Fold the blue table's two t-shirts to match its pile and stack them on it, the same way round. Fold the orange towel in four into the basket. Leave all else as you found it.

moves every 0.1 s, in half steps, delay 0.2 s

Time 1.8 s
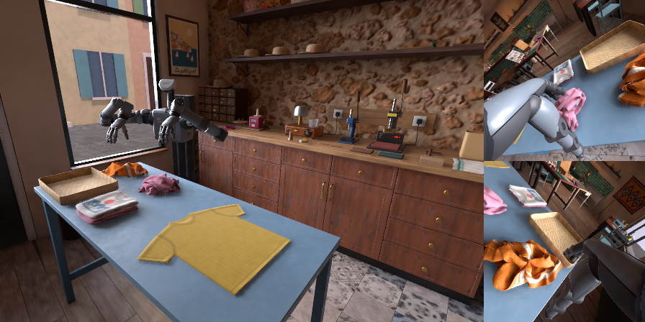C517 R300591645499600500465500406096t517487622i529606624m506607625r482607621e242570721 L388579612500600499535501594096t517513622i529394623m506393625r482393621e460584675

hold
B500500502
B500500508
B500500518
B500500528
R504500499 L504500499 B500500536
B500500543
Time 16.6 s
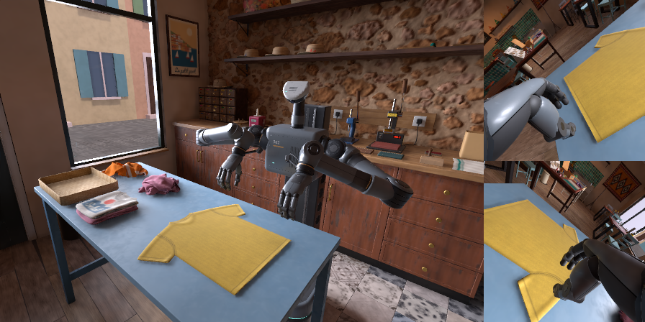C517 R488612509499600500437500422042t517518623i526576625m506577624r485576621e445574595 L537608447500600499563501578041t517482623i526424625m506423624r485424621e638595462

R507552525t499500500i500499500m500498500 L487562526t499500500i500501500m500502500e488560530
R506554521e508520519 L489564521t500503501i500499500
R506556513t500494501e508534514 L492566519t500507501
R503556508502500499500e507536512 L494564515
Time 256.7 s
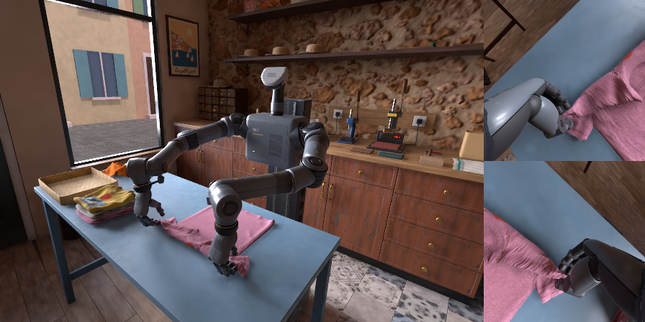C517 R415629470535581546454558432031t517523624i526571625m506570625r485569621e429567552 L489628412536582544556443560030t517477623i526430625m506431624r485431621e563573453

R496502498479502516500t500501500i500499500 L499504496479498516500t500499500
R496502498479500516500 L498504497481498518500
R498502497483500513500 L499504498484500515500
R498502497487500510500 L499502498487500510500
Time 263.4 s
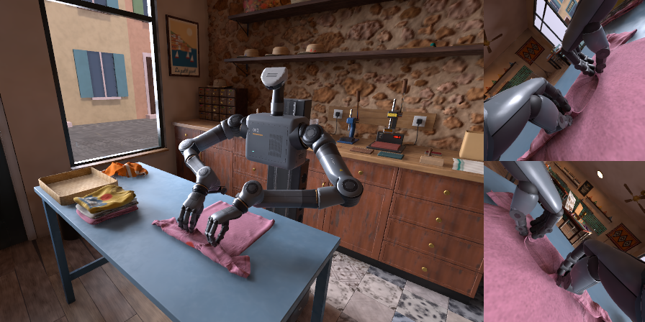C517 R450635461481595475478471407000t517538624i524552625m506552625r487557621e426586578 L474633442480595475585530543002t517463624i524443625m506446625r487443621e596593462

Rt500506500r500495500 Lt500495500i500505500m500505500r500505500
Rt500508500r500495500 Lt500495500i500505500m500505500r500505500
Rt500507499i500501500r501494500 Lt500493499i499506499r500505500
Rt502519493i499492497m500493496 Lt500491497m500504498r500504500
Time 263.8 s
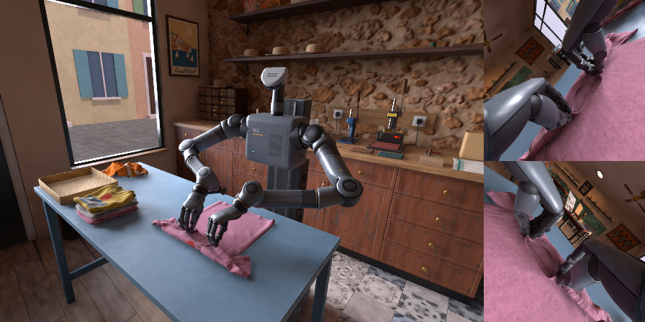C517 R450635461481595475478471407000t517538625i524549624m506550627r487552621e426586578 L474633442480595475585530543000t517461625i524447625m506449626r487448621e595593462

Rt504531486i499483493m500489494 Lt502477491i499512495m500509495
Rt505537479i498478489m500486491 Lt504465483i499517492m500513493
Rt506534481m500489493 Lt505463480i498519490m500515492
hold
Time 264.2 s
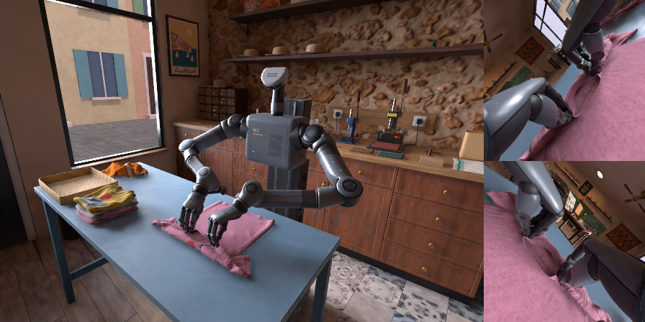C517 R450635461481595475478471407000t516545623i524550625m506548625r487547621e426586578 L474633442480595475585530543000t516459624i524451624m506448626r487452621e595593462

Lt506464481m500515492
hold
hold
hold
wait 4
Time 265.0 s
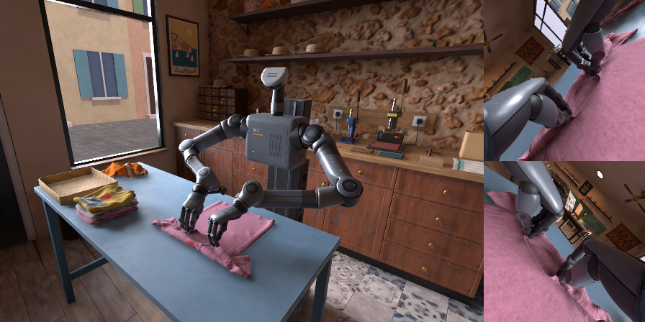C517 R450635461481595475478471407000t516545623i524551625m506548625r487547621e426586578 L474633442480595475585530543000t515457623i524450624m506447627r487452621e595593462

R499492498503502498500 L496490498503500498500
R496480495506502495500 L494478495506498495500
R491468489508502494500 L491468489509498493500
R489462486511502491500 L489464486511498491500
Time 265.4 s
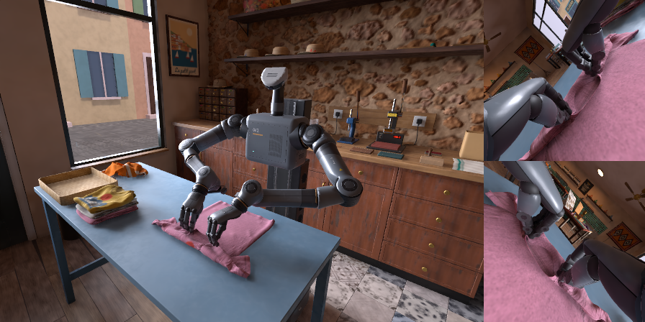C517 R449632460483596478476474406000t516545623i524551625m506548625r487547621e426585576 L473630441482596478586526544000t515455623i524449625m506451626r487452621e594591461

R488464484513500490500 L487466483513498490500
R485470481513500490500 L485470481513498490500
R483476478514500489500t501498501i500501500m500503500r500504500 L484474479513500490500
R484476477514500489500 L482478476513500490500t502503501i500499500m500498499r500496500e468466482
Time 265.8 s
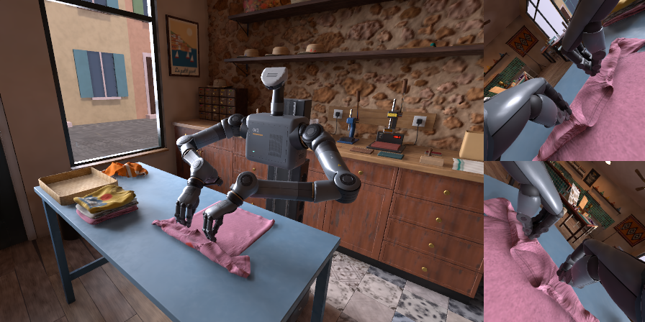C517 R446625457490599487474485405000t516545623i524551625m506548625r487547621e424578572 L470623438489599487587516547000t515455623i524449625m506451626r487452621e589585457

R482480473513500490500t501498500 L480480475514500489500
R480484475513500490500r500502500 L480484475513500490500
R483490478509500493500i500498499 L481490479509500493500t501494498i500505498m500502498r500499500
R488494484506500495500t501505498i500496498m500500499 L485494484506500495500t502490497i499507498m500503498
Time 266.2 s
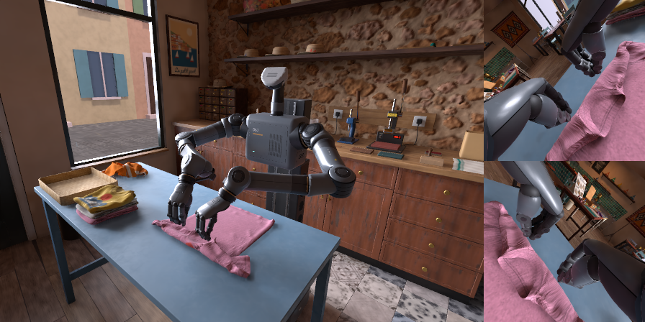C517 R442621451498600497473497404000t517542624i524553625m506550625r487551621e425573565 L466620433497600497588504548000t516458624i524447625m506448625r487448621e581579453

R494498492t501503499i500497499 L494496492503500498500t502492497i500505498
Rt501503499e499492498 L499498498t501496499i500503499m500501500
R501498502499500498500t500503499 L500500500t501499499i500501499
L500500500
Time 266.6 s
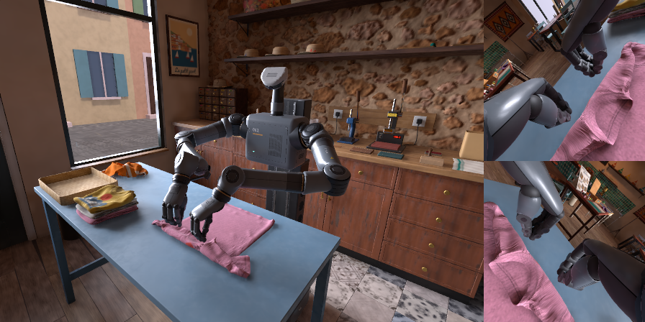C517 R441621450499600499473499404000t517542623i524553625m506551624r487552621e425571562 L465619431499600499588501548000t516457624i524448625m506449625r487449621e578578453

hold
Lt501497499i500502499m500501499
Lt501496499i500503499
R500500500i500498499 Lm500501499
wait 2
Rm500499500
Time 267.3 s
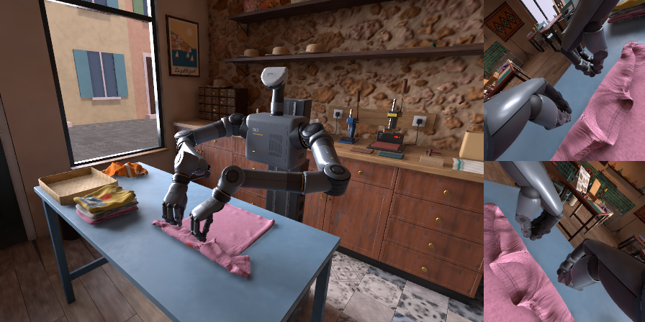C517 R441621450500600499473499404000t516543623i524553625m506551624r487552621e425570562 L465619431499600499588502548000t516458623i524448625m506449625r487449621e578578453

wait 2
Rt500502499
hold
Li500502500
hold
R502500503t500498499i500502500m500504500r500504501 L502500503t500502499i500498500m500497500r500496501
R506500508498502501500t500486501i501513501m500514501r499512501 L508500507t500514501i501487501m500488501r499488501
R508502514497502502500t500477501i502519501m500520502r499516500 L514500512498498501500t500522500i502481501m500476502r498477501
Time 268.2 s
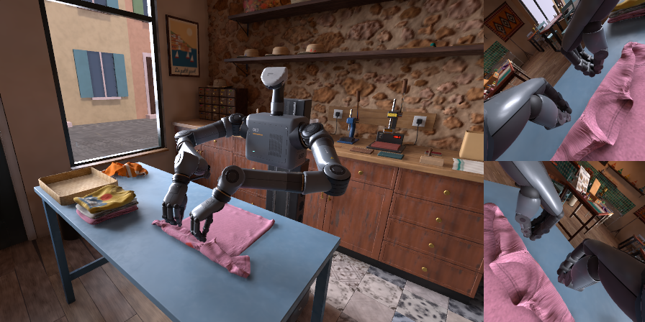C517 R442621450500600499473499404000t516541623i524554625m506552624r487554621e425571562 L465619432499600499588502548000t516459623i524447625m506447624r487446621e578578453

R510502520496502501500t500478500i502521500m500519500r498519500 L519502515498498504500t500521500i502480500m500483500r498482500
R513504523496502501500i501513499m500512499r499512499 L521504517496498505500m500488499r499489499
R512504521494504502500t500495499m500506499r499508500 L518504517496496505500r500496499
R512508519494504502500t500499500i500501500 L518508517496496505500i500498499
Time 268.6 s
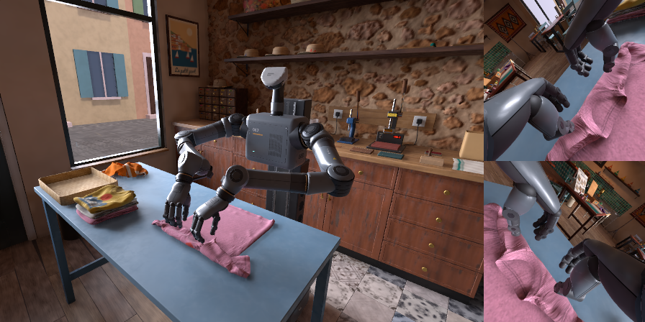C517 R444621454499600496471496404038t516519623i526575625m506573625r485572621e424572566 L468620434496600497587505549037t516480623i526426626m506428625r485427622e583579453

R512510519494502502500 L518510517498498507500t501500500i500500499
R511514517494500502500t501501501i500499500 L517512515498500507500
R509516515494500502500 L513516513496500505500
R507520512496500501500 L510522513498500504500
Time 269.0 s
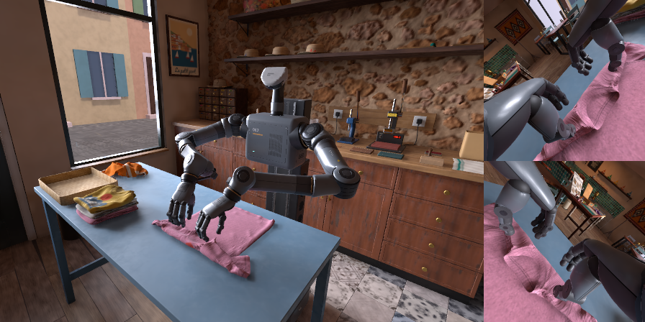C517 R446623458497600491470490405041t516518623i526576625m506575625r485575621e424575571 L472622438491599495586510551040t517482623i526425624m506425625r485425621e589582455

R507522509496500501500 L507524509498500504500
R505518506 L505518506
R504514505498500501500 L504514505498500501500
R501508502 L502508503
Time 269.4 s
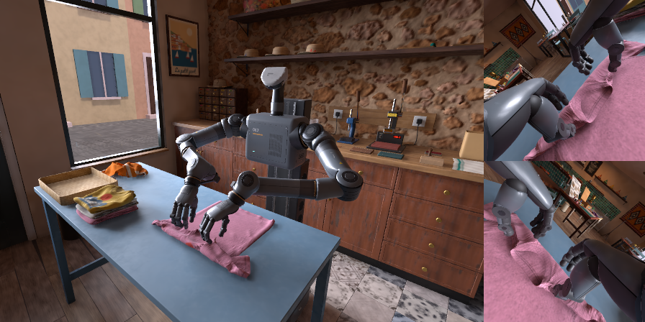C517 R448628460496599488470487406040t517519624i526575625m506575625r485575621e424578574 L474626440489599493585513551040t517482623i526425624m506425625r485425621e592585457

hold
hold
hold
R500514500 L500514500
R500530500e503508500 L500528500
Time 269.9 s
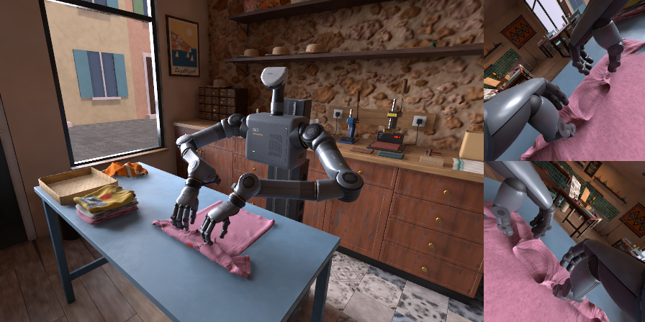C517 R448629460496599487470487406040t517519624i526575625m506575625r485575621e424579574 L474627440488599492585514550040t517482623i526425624m506425625r485425621e592585457

R500538500 L500536500
R500534500 L500534500
R500520500 L500520500
L501506502
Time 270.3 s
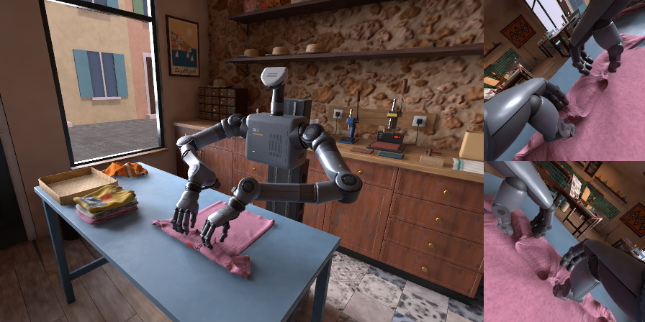C517 R448636460496599487470487406040t517519624i526575625m506575625r485575621e425582574 L474634440488599492585514550040t517481623i526425624m506425625r485425621e592589459

R500506500 Lt500500501
Rt500499500 Lt500501501
Rt500503500i500496500m500497500r500497500 Lt500499501i500502500m500503500r500503500
R501506502t500505500i499494500m500495500r500494500 L503506500t500496500i500504500m500505500r500505500
R500506503m500495500 Lt500495500m500505500r500505500
